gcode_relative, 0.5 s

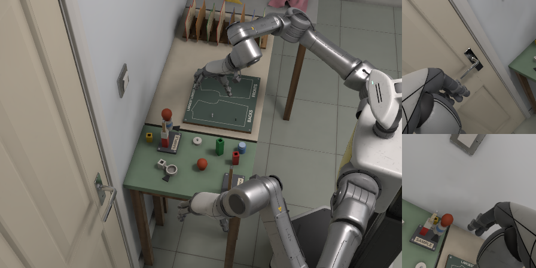R 637 -19 296, 0 0 -100, 100 0 0, 104, tips 9 -10 133, 26 112 135, 7 113 135, -10 43 71. L 454 503 373, 0 0 -100, -100 0 0, 104, tips 9 10 133, 25 -112 135, 6 -113 135, -11 -113 131. Base. Camera 232 1096 1566, 23 -57 -79, -92 -38 1

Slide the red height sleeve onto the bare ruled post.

T1 G91 G1 X0.0 Y-1.2 Z0.0
T2 G91 G1 X-0.1 Y-1.3 Z0.6
M100 (base) -2.3 57.2 0.0
